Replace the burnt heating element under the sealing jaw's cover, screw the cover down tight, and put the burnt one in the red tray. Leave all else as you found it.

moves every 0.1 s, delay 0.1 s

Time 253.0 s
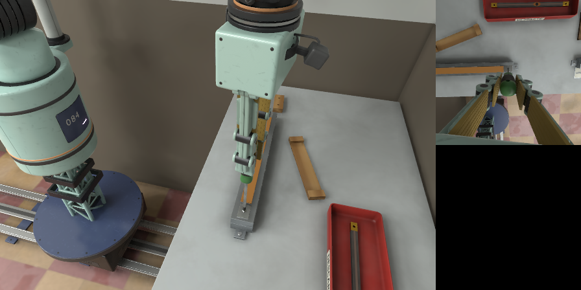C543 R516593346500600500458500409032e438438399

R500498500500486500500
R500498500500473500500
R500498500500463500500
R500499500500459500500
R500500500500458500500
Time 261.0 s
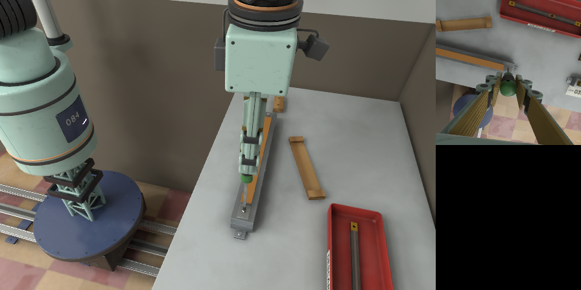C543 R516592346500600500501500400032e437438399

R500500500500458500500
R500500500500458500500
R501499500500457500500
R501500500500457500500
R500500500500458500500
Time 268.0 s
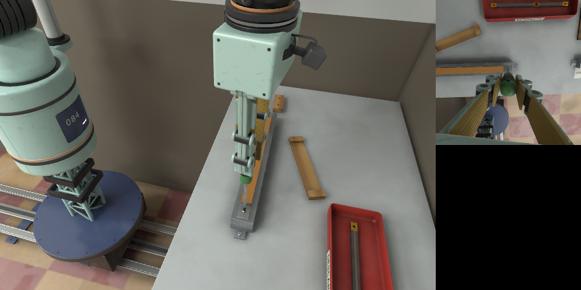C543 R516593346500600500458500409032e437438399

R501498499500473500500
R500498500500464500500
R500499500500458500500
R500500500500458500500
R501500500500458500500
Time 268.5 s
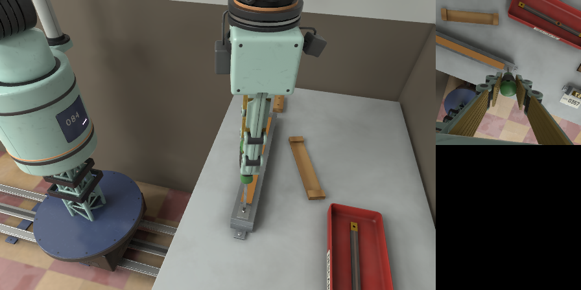C543 R516592346500600500508500400032e437438399

R501500500500457500500
R501500500500457500500
R500500500500458500500
R500500500500458500500
R500500501500458499500
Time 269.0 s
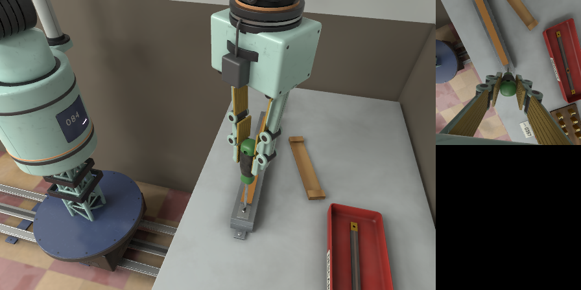C543 R516593346500600500580500440032e438438399

R500500501499457499500
R500500500499457500500
R501500500500457500500
R501500500500458500500
R500500500500458500500
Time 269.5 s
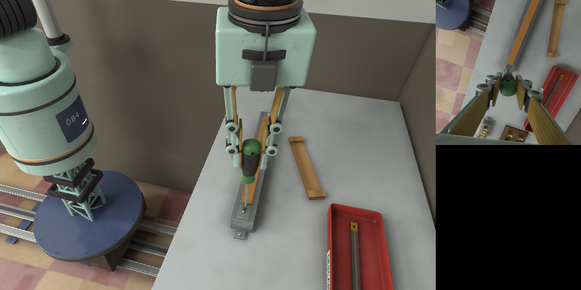C543 R517592346500600500599500514032e438438399

R500500501499458499500
R500500500500457500500
R500500500500457500500
R500500500500458500500
R499500501500458500500
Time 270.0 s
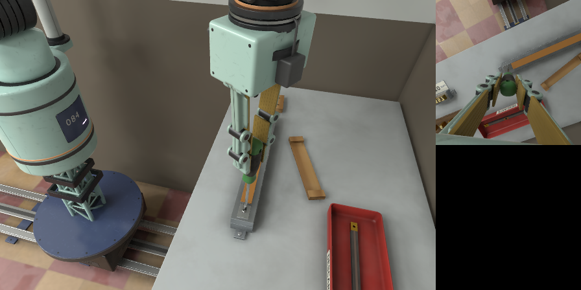C543 R517592346500600500567500574032e437438400

R499500501500457500500
R499500500500457500500
R500500500500458500500
R500500500500458500500
R500500500500458500500
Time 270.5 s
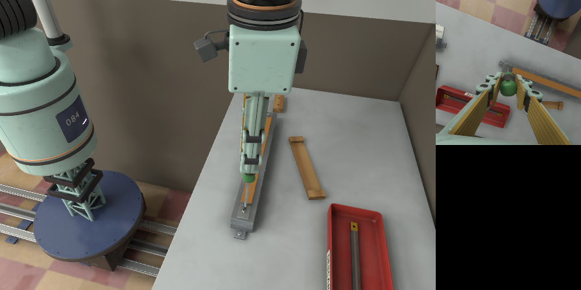C543 R516592346500600500497500600032e437438400

R500500500500457500500
R499500500501457500500
R499500500500458500500
R500500499500458500500
R500500500500459500500
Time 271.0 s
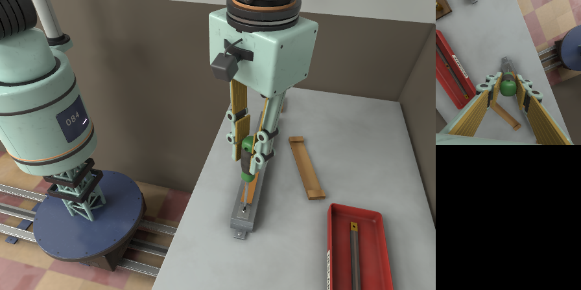C543 R516592346500600500428500569032e437438400

R500500499500466500500
R500500500500476500500
R500502500500491500500
R500505500500506500500
R500505500500522500500
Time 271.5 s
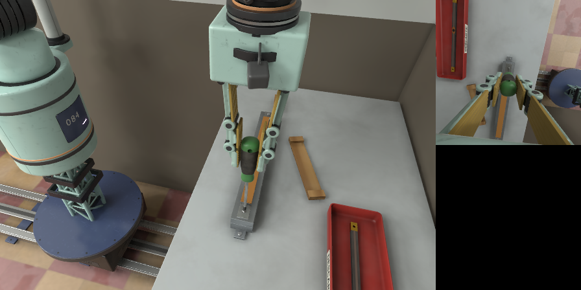C543 R516593346500600500403500525032e437438399

R500504500500534500500
R500504501500540500500
R500504501500542500500
R500504501500541500500
R501504500500541500500
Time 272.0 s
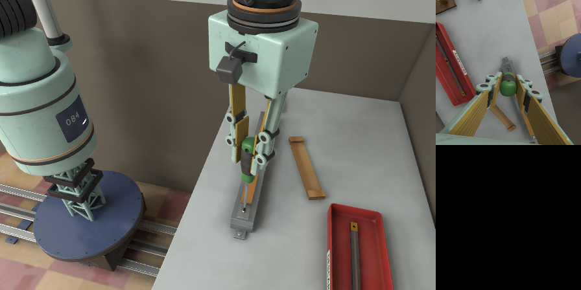C543 R516593347500600500432500573032e437438400

R501504500501542500500
R500504500501542499500
R500504500500542499500
R500504500500541500500
R501504500501541500500
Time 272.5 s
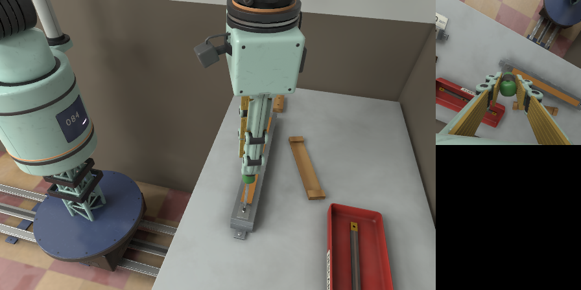C543 R516593347501600499499501600032e437438400

R501504500501541500500
R500504500501542499500
R500504500501542499500
R500504500501541499500
R501504500501541499500
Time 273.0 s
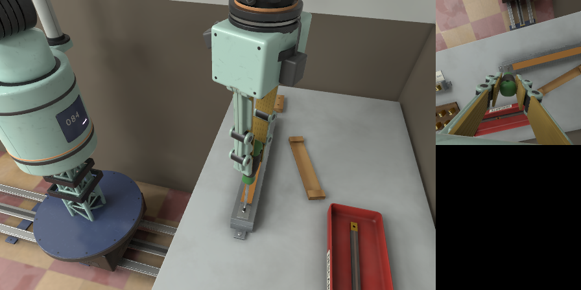C543 R516593346500600499567501575032e438438400

R501504500501541500500
R501504500501541499500
R500504500500542499500
R500504500500542499500
R500504500500542499500
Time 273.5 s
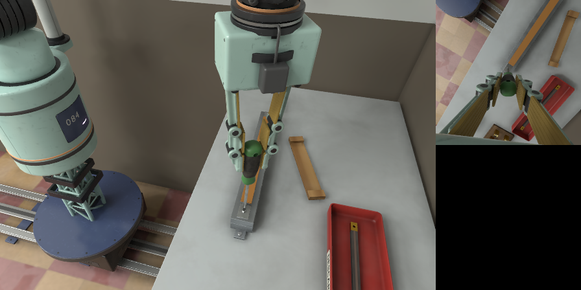C543 R516593346499600499599501511032e438439399

R500504499500541499500
R500504500500535499500
R500504500500527499500
R500504500500515499500
R500504500500507499500
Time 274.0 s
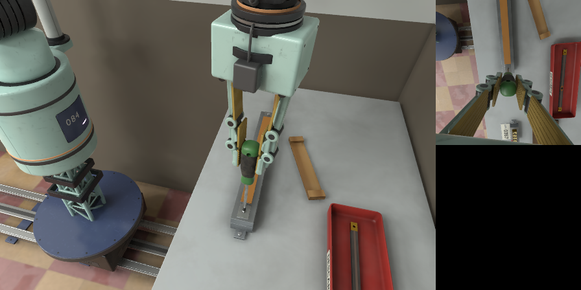C543 R517593346499600500586501450032e438439399

hold
hold
R500504500500500499500
R500503500500497499500
R500502500500492499500
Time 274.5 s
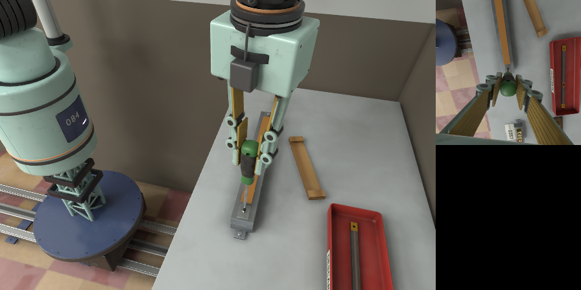C543 R517593346499600500586500449032e438439399

R500499500500489499500
R500492500500490499500
R500484501500491500500
R501479506500488500500
R503481512500482500500
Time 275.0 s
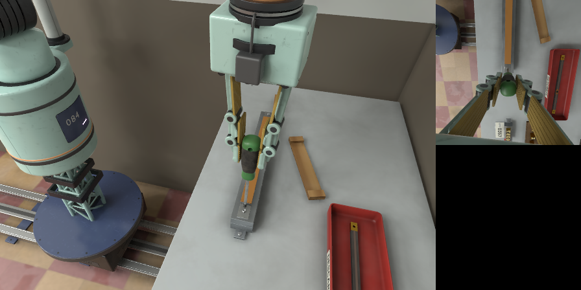C543 R517589346500600500594500465032e437437400

R506488522500471500500
R508494530500462500500
R509499534500456501500
R509500534500454501500
R509500535501454500500
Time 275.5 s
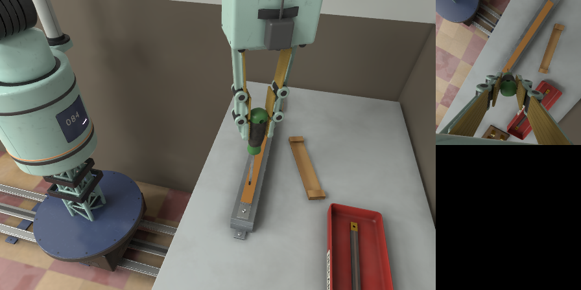C543 R520585360500600499596500526032e435433408

R509500535502454500500
R508500535501453500500
R509500535501453500500
R509499535501454500500
R509499534501453500500
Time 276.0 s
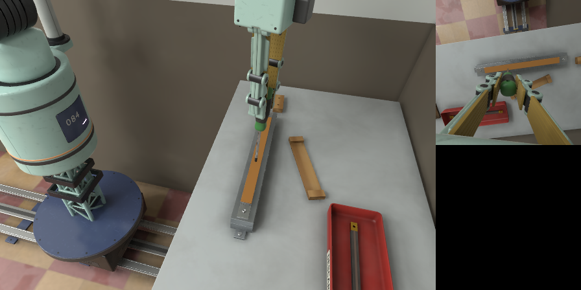C543 R525585380500600499537501593032e437431419

R508500534501453500500
R508500534501454500500
R509500534501454500500
R509500535501453500500
R508500534501453500500
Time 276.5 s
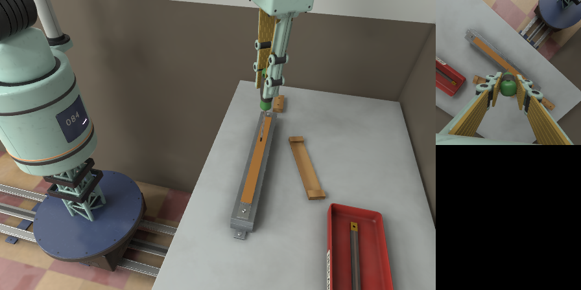C543 R529585396500600499462501593032e438430426

R508500535501453500500
R509499534501453500500
R509499534501453500500
R509499534501453500500
R509500534501454500500
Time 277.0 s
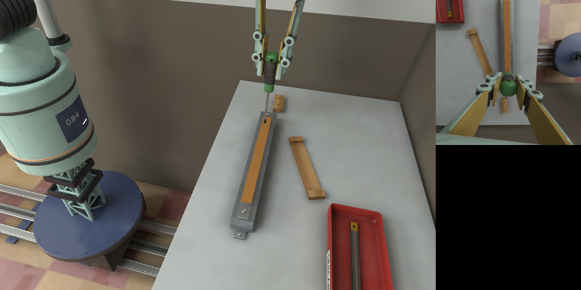C543 R533584414500600499405500532032e440430435

R509500534501453500500
R508501533501454500500
R507503529501460500500
R506504524501468500500
R504506514502480500500
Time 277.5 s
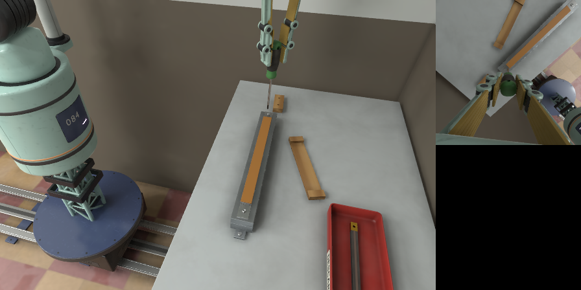C543 R537585430500600499410499455032e443430443

R502506506501491500500
R501504501501497500500
hold
hold
hold
R500502499
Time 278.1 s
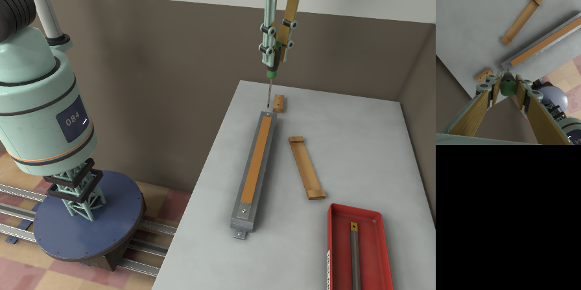C543 R538587433499600500417500444032e445431444

R501505497
R502509496
R502510496
R501508498500500499500
R500505500
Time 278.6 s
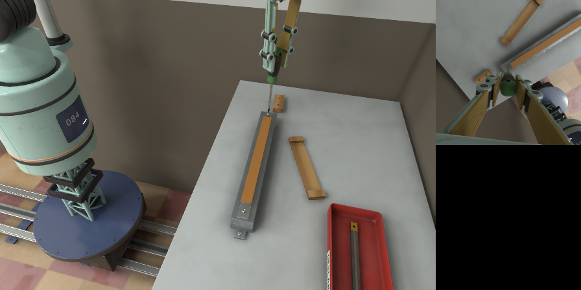C543 R539591431500600500417500444032e447433443

R499504501500504499500
R500504500500511500500
R500503500500523500500
R500503501500534500500
R499503501500540500500
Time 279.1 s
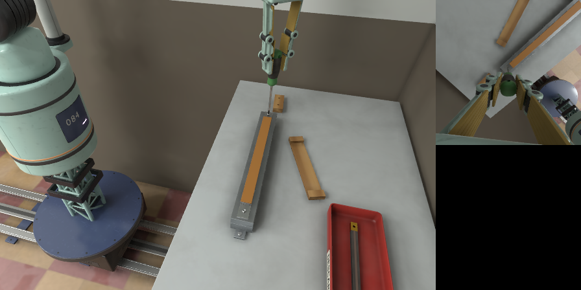C543 R538592432500600500407500464032e447433443

R500502501500541500500
R500502501500541500500
R500502501500541500500
R500502501500541500500
R501502501501541500500
